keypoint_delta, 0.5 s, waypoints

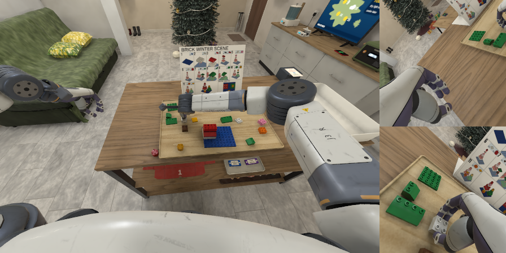R -32 532 487, 0 100 0, -5 0 100, 25, tips 15 27 124, 24 67 125, 6 67 125, -10 40 63, -21 39 57. L -391 374 379, 0 100 0, -26 0 -97, 16, tips 15 -31 124, 24 -62 126, 6 -62 125, -10 -40 66, -22 -39 60. Base. Head 5 51. Camera 1365, 0 78 62, 100 0 0

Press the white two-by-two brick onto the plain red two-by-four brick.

R500477500499500515500500486t505540482i497478492m499479491r500501494l500501495 L500500500501500504499500495t500500500i500500500m500499501r500500500l500499500 B500500500
